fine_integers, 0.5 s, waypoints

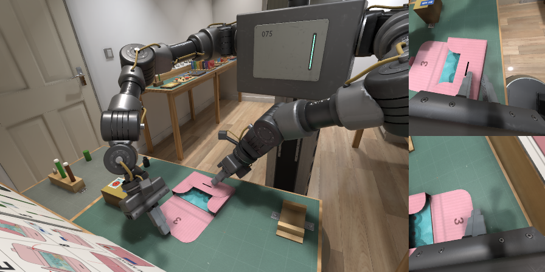R 640 -108 824, 1 50 -87, 100 -1 0, 0. L 419 -88 834, 21 -58 -79, -96 1 -26, 22. Camera 839 213 1265, -69 -56 -46, -59 80 -8
63966,-10822,82421,-19332,-19244,-5222,0,41879,-8827,83403,18514,-20398,8809,2221

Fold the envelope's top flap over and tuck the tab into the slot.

62976,-10864,81714,-19333,-19241,-5150,25,41888,-8816,83127,18550,-20404,8718,2165
